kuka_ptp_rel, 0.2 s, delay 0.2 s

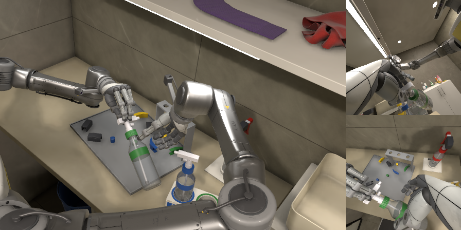R joints 85 53 -72 94 -71 71 -111, 540 -21 258, -59 44 -68, 77 6 -63, 75, tips 11 5 134, 25 97 136, 6 96 135, -11 98 132. L joints 42 59 -55 102 -4 51 82, 527 88 260, -17 -86 -48, -7 49 -87, 10, tips 16 -36 134, 25 -63 136, 7 -62 135, -11 -47 60. Torso joints 713. Base. Camera 29 -606 976, 55 55 -63, 75 -65 10

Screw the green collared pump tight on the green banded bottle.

R: PTP_REL {A1 -0.06, A2 -0.04, A3 -0.01, A4 -0.17, A5 0.03, A6 0.02, A7 -0.16}
R: GRIP(75.3)
L: PTP_REL {A1 -6.16, A2 1.47, A3 3.80, A4 4.05, A5 4.73, A6 -5.14, A7 1.29}
L: GRIP(0.0)
